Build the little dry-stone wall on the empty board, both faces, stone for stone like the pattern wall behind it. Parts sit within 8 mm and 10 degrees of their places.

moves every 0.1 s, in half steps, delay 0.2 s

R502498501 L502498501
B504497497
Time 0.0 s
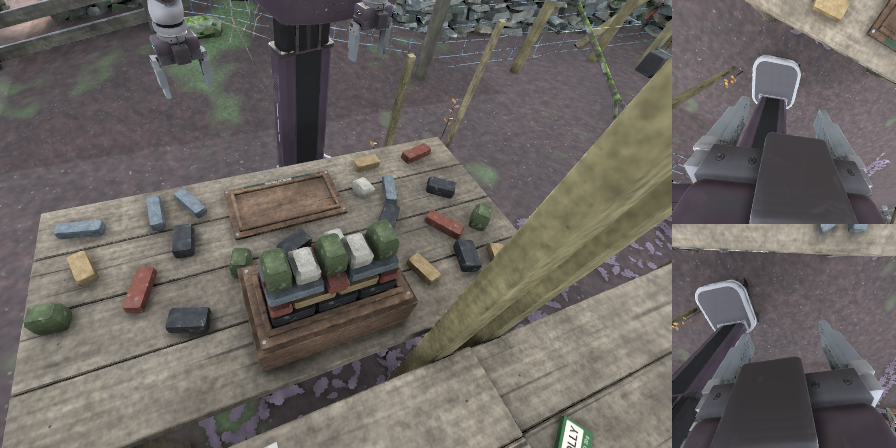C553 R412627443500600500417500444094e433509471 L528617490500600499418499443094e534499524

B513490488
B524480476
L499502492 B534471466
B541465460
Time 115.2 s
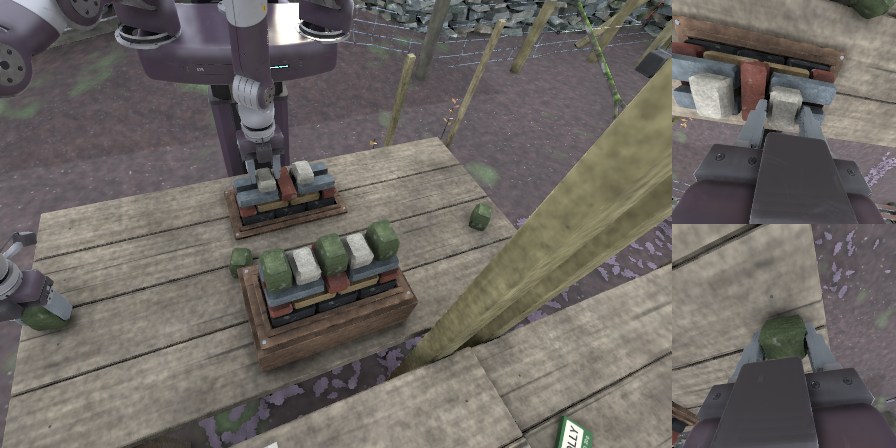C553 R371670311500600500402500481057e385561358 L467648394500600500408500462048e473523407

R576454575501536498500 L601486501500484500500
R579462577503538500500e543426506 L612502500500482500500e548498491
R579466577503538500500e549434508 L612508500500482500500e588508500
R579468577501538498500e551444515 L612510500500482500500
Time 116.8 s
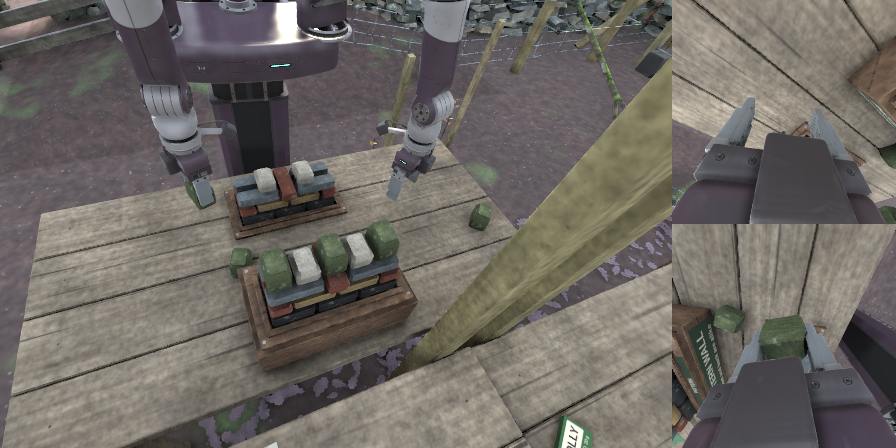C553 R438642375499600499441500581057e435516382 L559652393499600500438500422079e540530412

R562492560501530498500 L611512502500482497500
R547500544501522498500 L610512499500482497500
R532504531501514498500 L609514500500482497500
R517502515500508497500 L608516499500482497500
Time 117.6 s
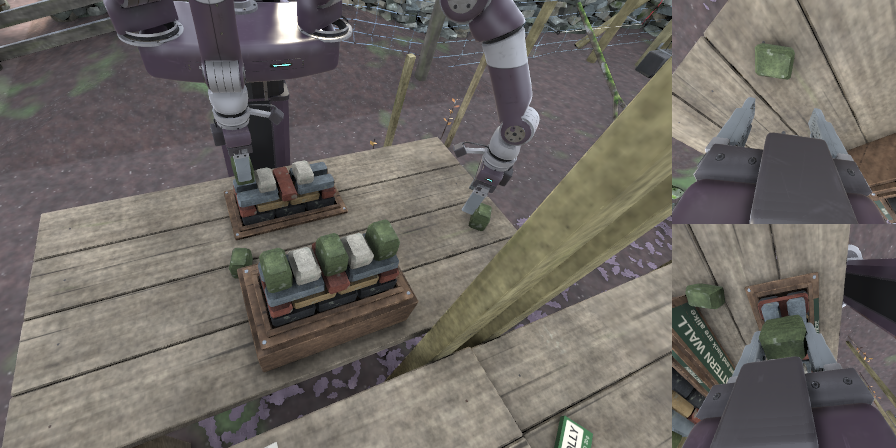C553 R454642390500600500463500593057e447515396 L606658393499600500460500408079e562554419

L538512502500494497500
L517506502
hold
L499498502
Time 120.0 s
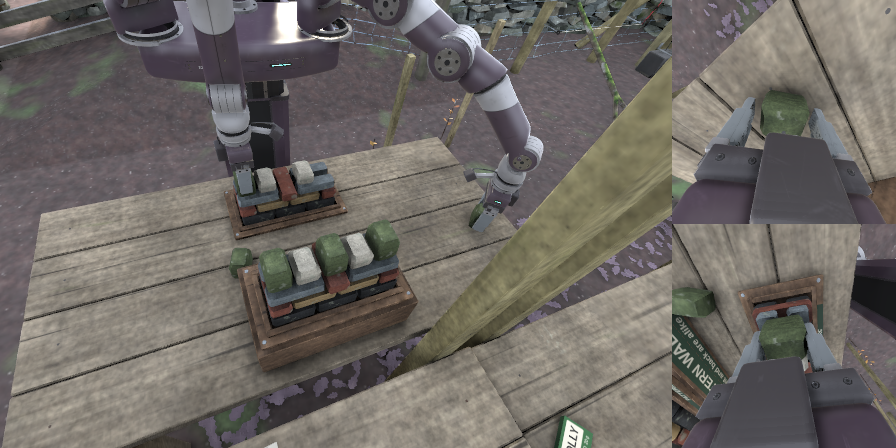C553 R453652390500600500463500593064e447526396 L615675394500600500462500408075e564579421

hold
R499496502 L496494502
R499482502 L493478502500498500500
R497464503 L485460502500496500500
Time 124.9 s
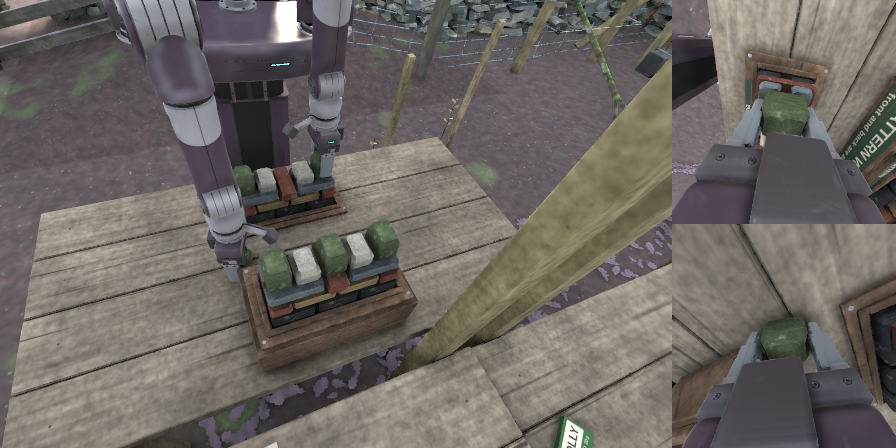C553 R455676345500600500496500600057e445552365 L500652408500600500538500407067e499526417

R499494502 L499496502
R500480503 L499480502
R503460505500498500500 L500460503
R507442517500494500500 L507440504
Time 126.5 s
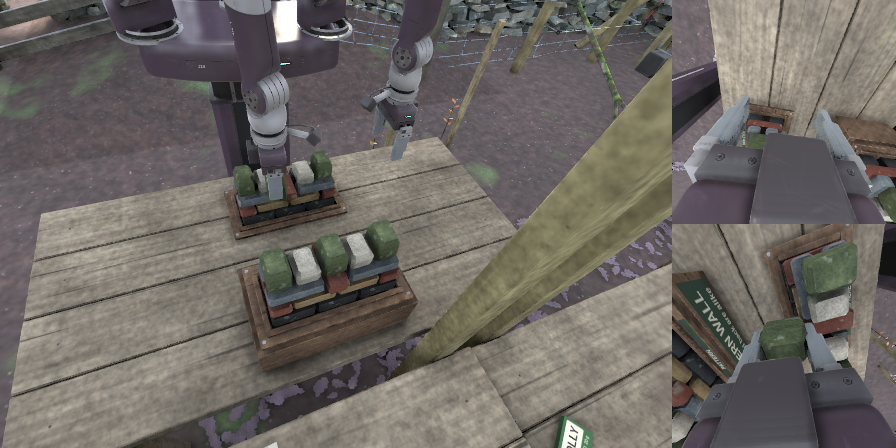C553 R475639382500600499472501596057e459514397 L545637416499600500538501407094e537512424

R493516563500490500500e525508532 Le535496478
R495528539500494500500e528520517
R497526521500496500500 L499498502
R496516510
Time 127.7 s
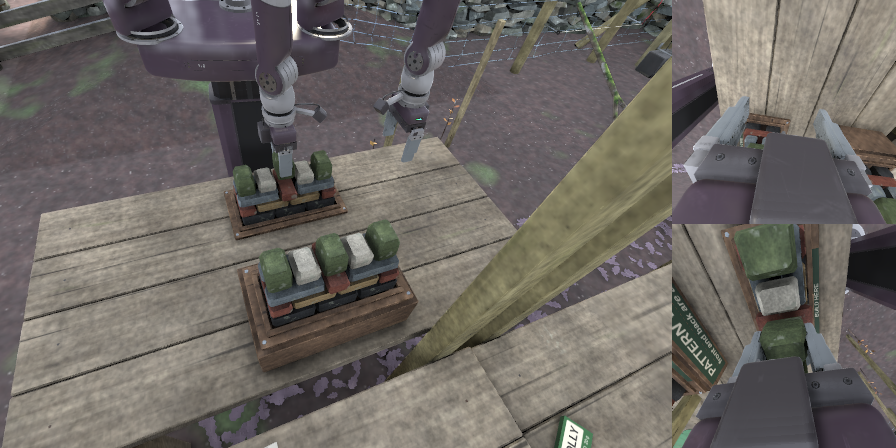C553 R476648398499600500463500593057e468522403 L549638417500600500538500407094e542512422

R497516503498500499510e497518503 Le495502506
R497508503498500499505e493510505 Le499500502
Re495502503 Le501500498
hold
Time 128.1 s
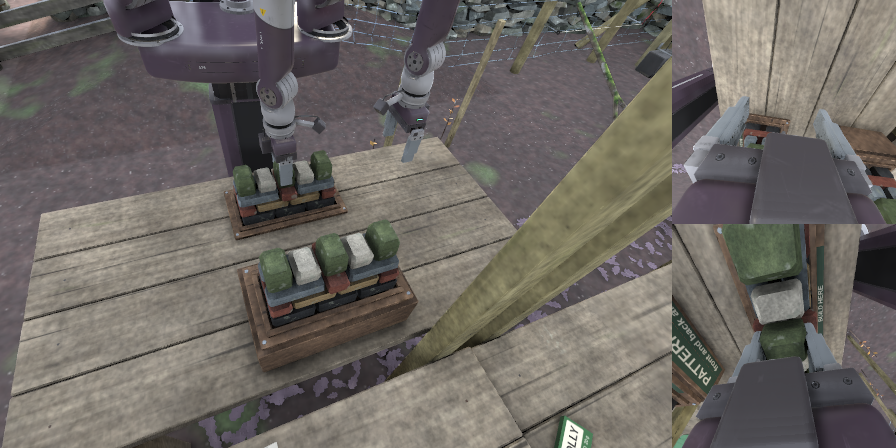C553 R476653398500600500463500593067e468526403 L549638417500600500538500407094e541512423

R498496499
R500480500500500500500
R499460502e488464505
R493440502e481446507
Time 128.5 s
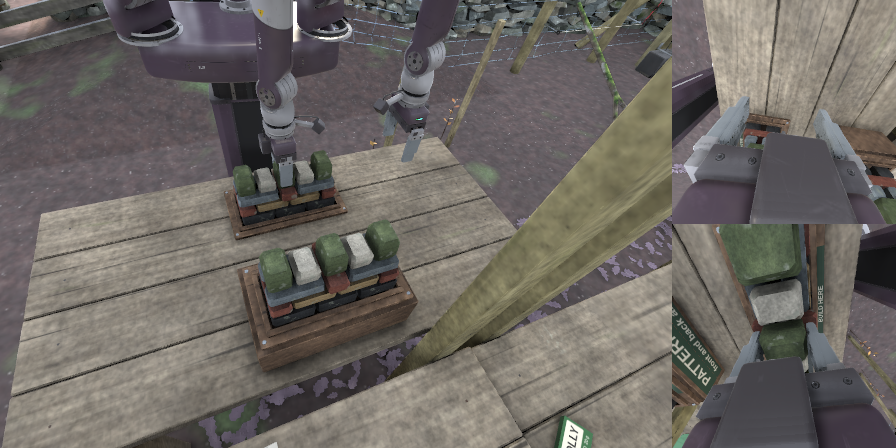C553 R476652398500600500463500593062e467525403 L549638417500600500538501407094e541512423

R487428497e465434506
R464428484
R439432470502500501532
R422442461
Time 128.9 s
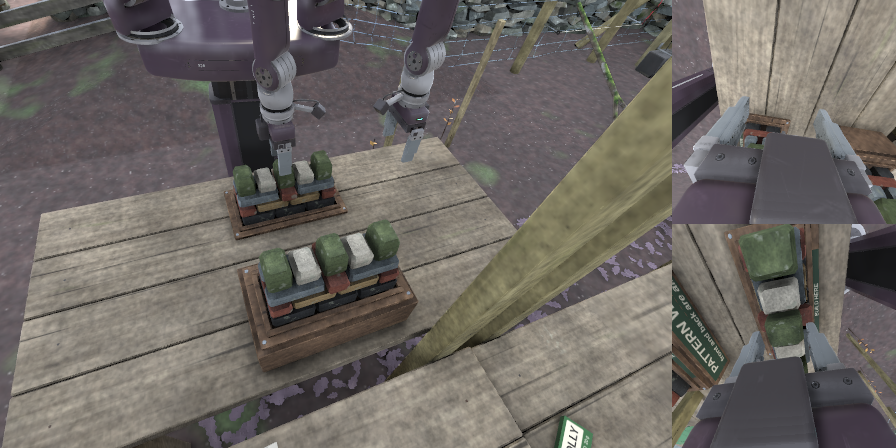C553 R474639397501600500463501593062e460511404 L549638417500600501538501407094e540512423

R418452457
R414460456
R414468456499500502500
R418480460
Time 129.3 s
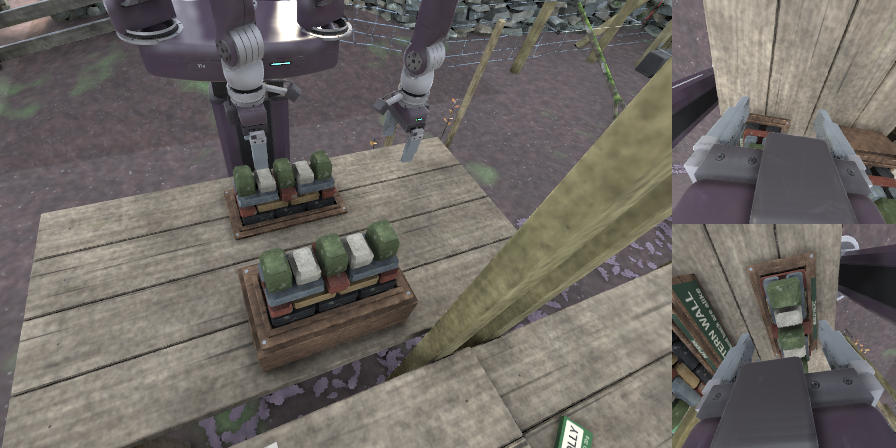C553 R458627389501600501463500593094e444501399 L549638417500600501538501407094e540512423

R427492465
R444500472
R461506481
R478506491
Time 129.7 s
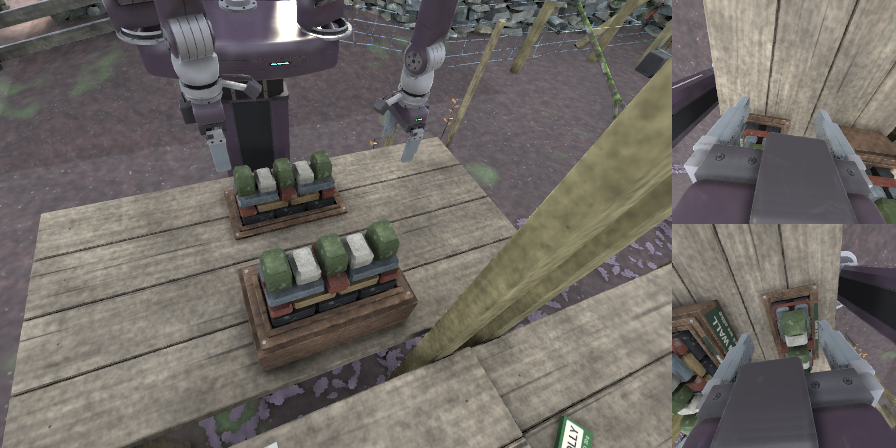C553 R443623380501600500463500593094e433498393 L549638417500600501538501407094e540512423

hold
L499498502
R497498503
hold
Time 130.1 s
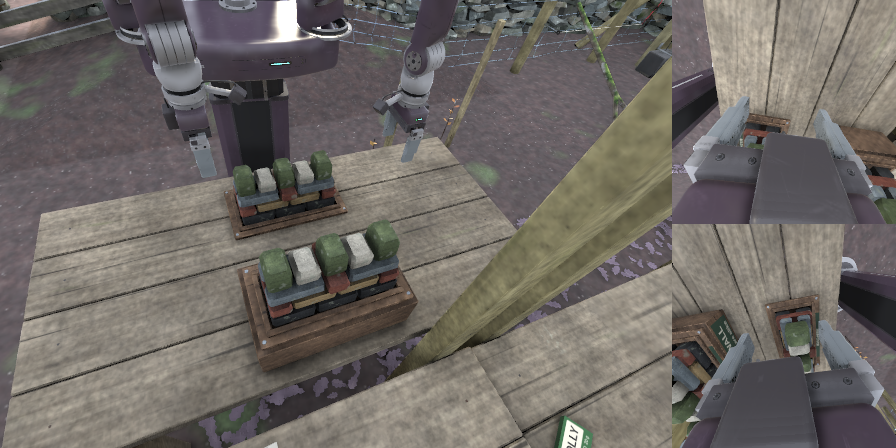C553 R439624379500600500463500593094e431499392 L549638417500600501538501407094e540512423

hold
hold
hold
hold
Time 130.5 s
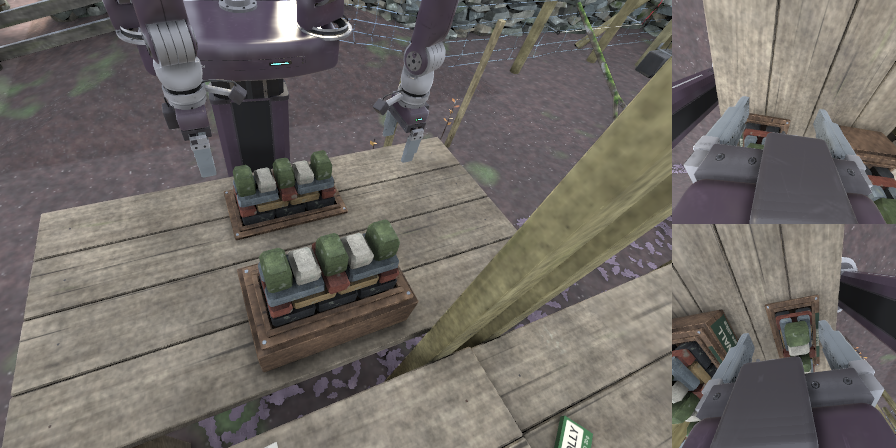C553 R439624379500600500463500593094e431499392 L549638417500600501538501407094e540512423

hold
hold
hold
hold
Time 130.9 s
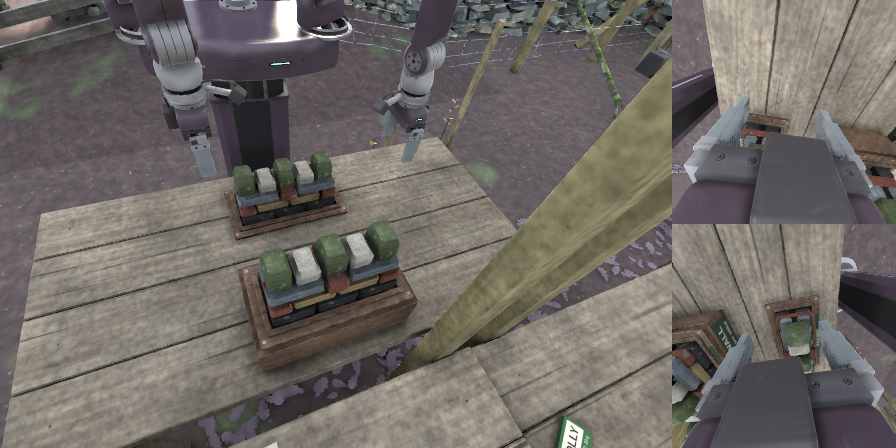C553 R439624379500600500463500593094e431499392 L549638417500600501538501407094e540512423

hold
hold
hold
hold
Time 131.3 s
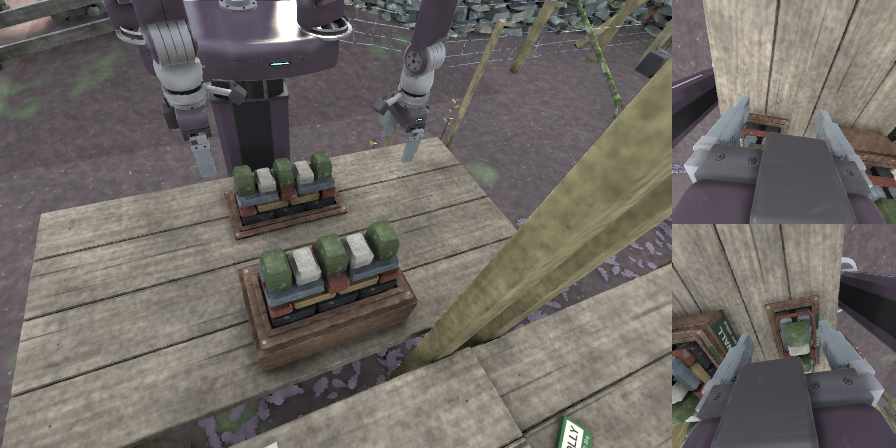C553 R439624379500600500463500593094e431499392 L549638417500600501538501407094e540512423

done
